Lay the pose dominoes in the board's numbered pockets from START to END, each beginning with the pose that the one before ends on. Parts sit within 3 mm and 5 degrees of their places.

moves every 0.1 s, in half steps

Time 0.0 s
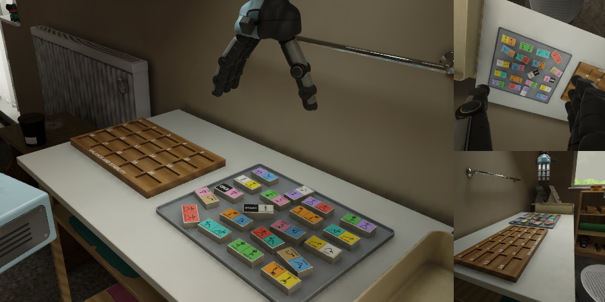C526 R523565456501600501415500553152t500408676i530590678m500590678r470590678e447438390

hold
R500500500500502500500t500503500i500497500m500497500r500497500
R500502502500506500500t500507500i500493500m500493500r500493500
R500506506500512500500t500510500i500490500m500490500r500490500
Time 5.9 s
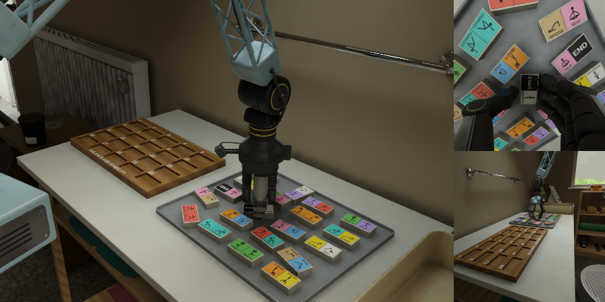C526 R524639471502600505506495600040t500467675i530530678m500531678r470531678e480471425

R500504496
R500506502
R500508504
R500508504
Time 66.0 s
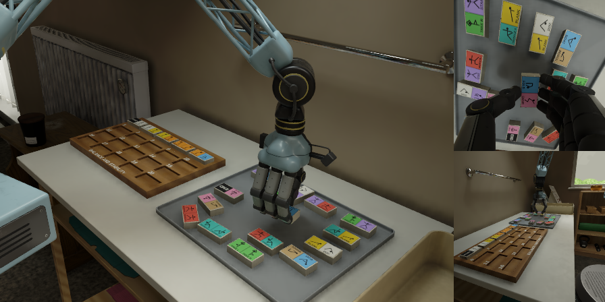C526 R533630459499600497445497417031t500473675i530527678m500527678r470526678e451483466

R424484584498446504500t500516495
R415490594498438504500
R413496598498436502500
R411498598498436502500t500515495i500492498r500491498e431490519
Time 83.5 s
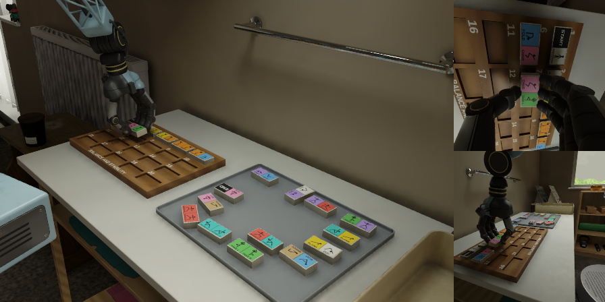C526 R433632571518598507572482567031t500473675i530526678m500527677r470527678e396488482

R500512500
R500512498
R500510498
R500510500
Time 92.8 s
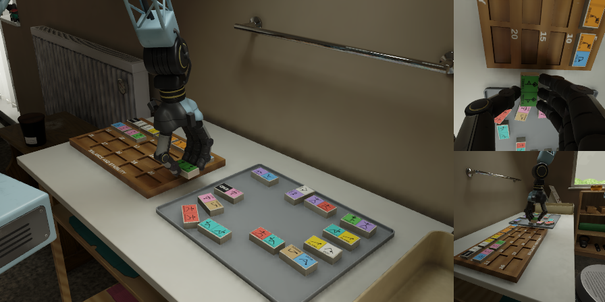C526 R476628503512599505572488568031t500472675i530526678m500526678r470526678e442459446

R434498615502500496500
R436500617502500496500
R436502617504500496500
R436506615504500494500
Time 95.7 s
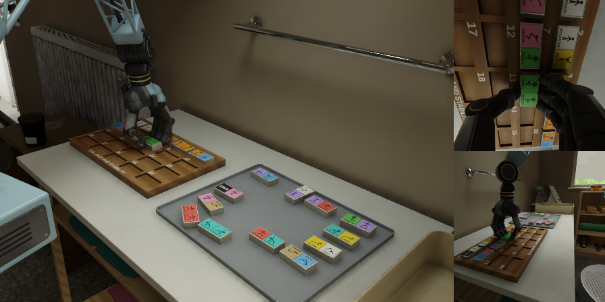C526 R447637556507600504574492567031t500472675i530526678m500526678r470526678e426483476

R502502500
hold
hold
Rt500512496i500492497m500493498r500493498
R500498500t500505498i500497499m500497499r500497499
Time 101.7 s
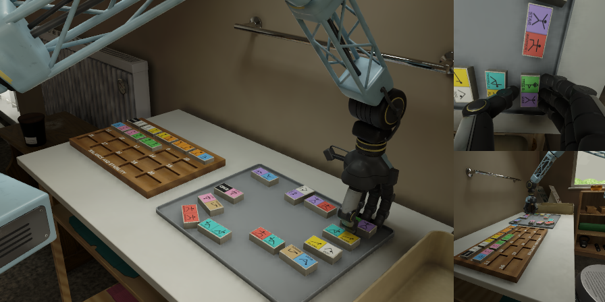C526 R579641457503600502570496571039t500468676i530530678m500530678r470530678e505493411

Rt500504500i500494499m500496500r500495500
R500498500i500495500m500496500
Rt500504500m500496500r500496500
Rt500505499i500499500m500499500
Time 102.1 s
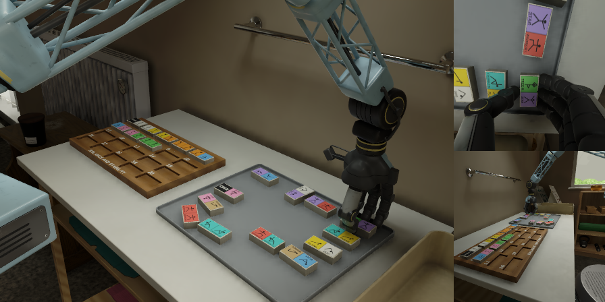C526 R579641457503600502570496571034t500470676i530526678m500527678r470527678e505493411

Rt500512496i500495498m500496498r500495498
Rt500518494i500491497m500492498r500491497
hold
R500494500t500518494i500489497m500490498r500490497
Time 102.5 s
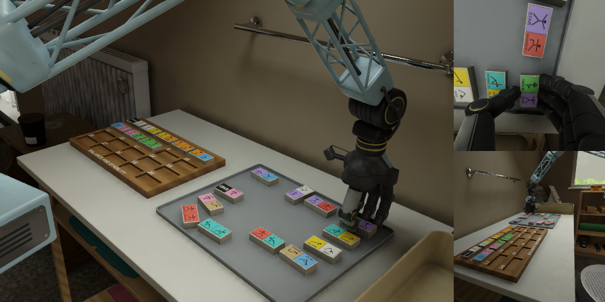C526 R579641457503600502570496571031t500472675i530526678m500526678r470526678e505493411

R500476500
R496460502t500517494
R490456506i500490497m500491497e487470489
R477462515
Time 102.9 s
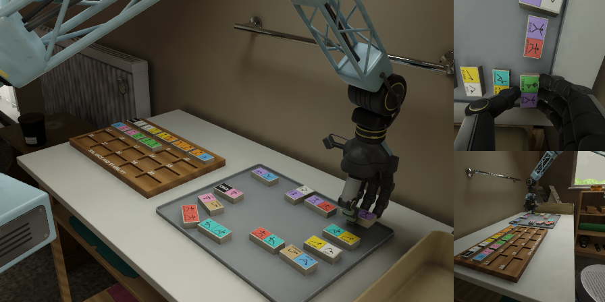C526 R578633458504600502570496571031t500472675i530526678m500526678r470526678e502489409

R454468532500500498500t500516495m500492498
R427474551
R409482564500502498500
R400490569502502496500
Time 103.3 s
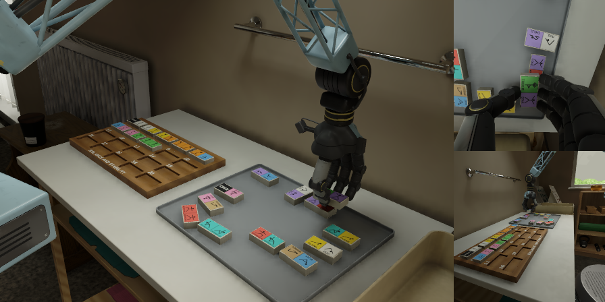C526 R562629469506600503571494570031t500472675i530526678m500526678r470526678e494480415

R398496571r500491498
R396498571500500498500
R398500571500502498500
R396498571502502496500
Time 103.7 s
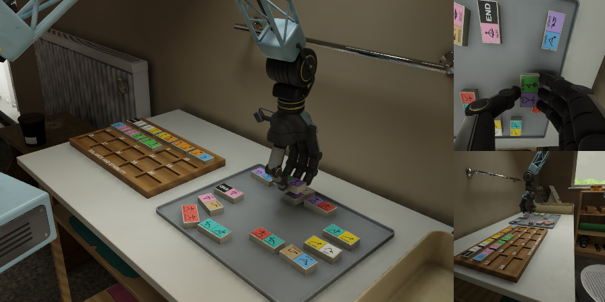C526 R540628485508600504571491570031t500472675i530526678m500526678r470526678e482473427

R396498569
R398498571500500498500t500515496i500491498
R398502571500500496500
R396500571
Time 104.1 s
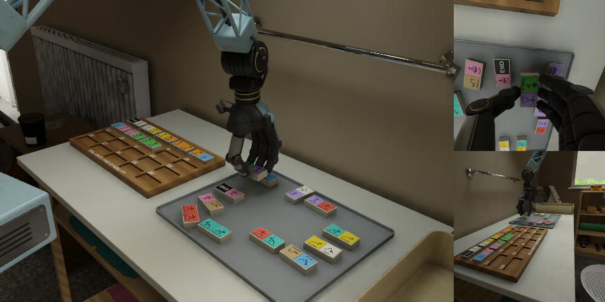C526 R518629500511599505571489569031t500472676i530526678m500526678r470526678e468469439

R396498571502502496500t500514495i500492497m500493498e433490551
R398500569502502496500t500513496r500493498e432494549
R398500571i500493498m500494499e427498551
R398500571500500496500t500512496m500494498e423500550
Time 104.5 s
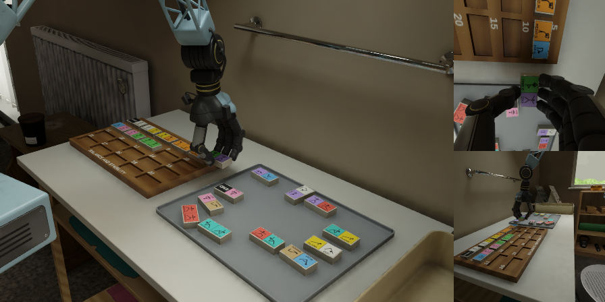C526 R496628516513599506572486569031t500472676i530526678m500526678r470526678e453468450

R398502571
R398506569502502496500
R398508571502502496500
R403508567502500496500
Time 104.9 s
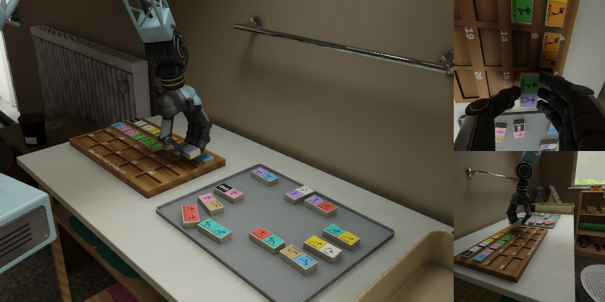C526 R474630531516598507572483568031t500472676i530526678m500526678r470526678e436469461

R417508558502500496500
R436508543
R459508528500500498500
R477506517
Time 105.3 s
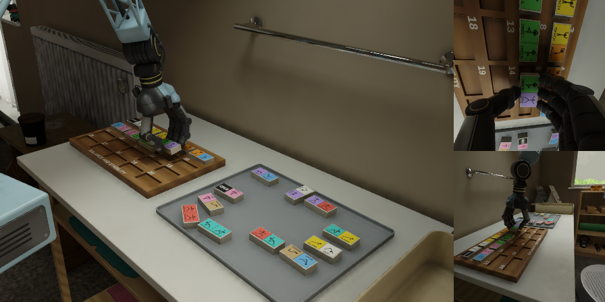C526 R462631540518598507572482567031t500472676i530526678m500526678r470526678e425472467

R492502508
R498500502
hold
hold
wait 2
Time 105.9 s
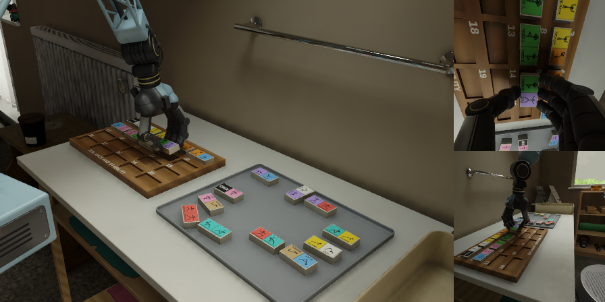C526 R461632541518598508571482567031t500472676i530526678m500526678r470526678e424473468

R500504500
R500510500
R500512500
R500512500
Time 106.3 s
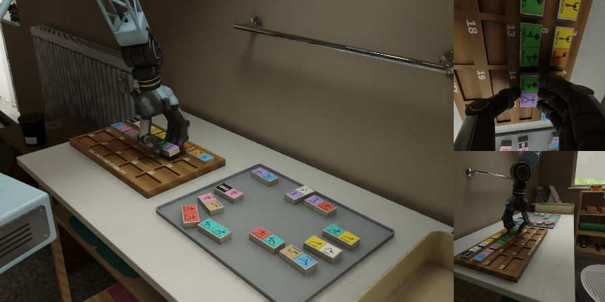C526 R461634541518598507571482567031t500472676i530526678m500526678r470526678e424474469

R500512500
R502512500
R498508502
R494504502
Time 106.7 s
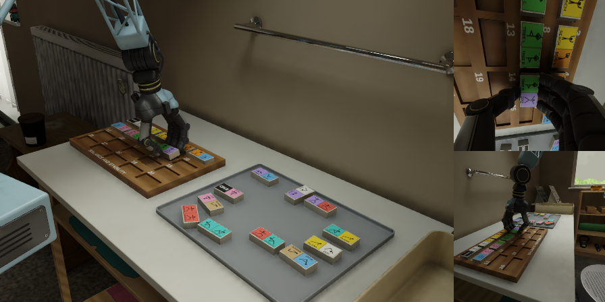C526 R461636541518598508571482567031t500472676i530526678m500526678r470526678e424475470

R494502502500500504500
R500504502497500514500
R506504502495500520500
R508504502495500520500
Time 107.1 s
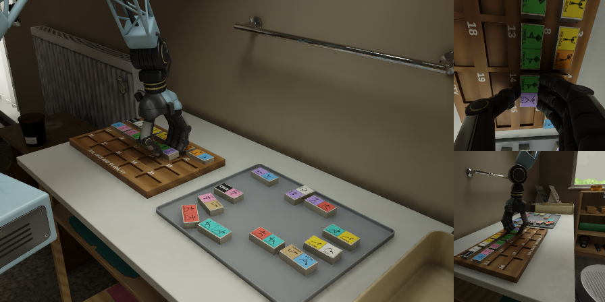C526 R461637541509599505573490568031t500472676i530526678m500526678r470526678e432477469

R504504500497500514500
R502502500500500508500
hold
R500500500
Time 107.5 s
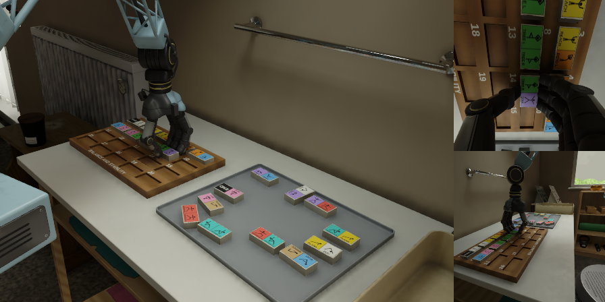C526 R461637541504600504573494568031t500472676i530526678m500526678r470526678e439478468

Rt500513496i500492498r500492498
Rt500507498i500496499m500497499r500496499
R500498500t500499500i500499500m500499500r500499500
Ri500501500m500501500r500501500
hold
Rt500500499i500502500m500502500r500502500
Rt500499500
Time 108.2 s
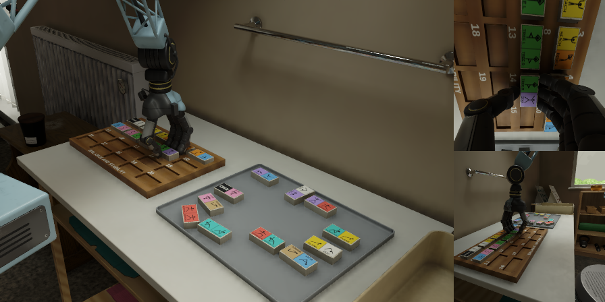C526 R461637541504600504573494568035t500470676i530528678m500528678r470528678e439478468

Rt500498500i500503500m500502500r500503500
hold
Rm500502500
hold
R500494500t500499500
